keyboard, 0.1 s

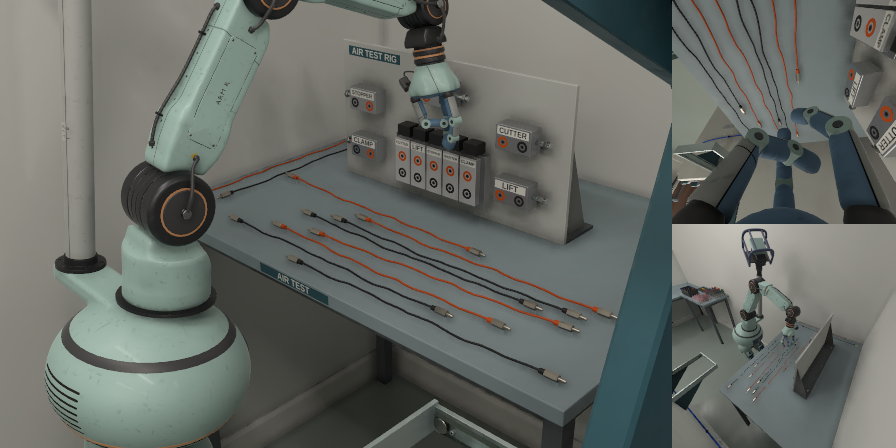R 181 549 1506, 14 97 -22, 99 -13 6, 27, tips 0 29 102, 15 9 147, -15 9 147. Base. Camera 778, -2 43 90, 100 4 0

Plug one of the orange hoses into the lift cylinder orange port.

> d3 f6 s2 i1 e4 x1
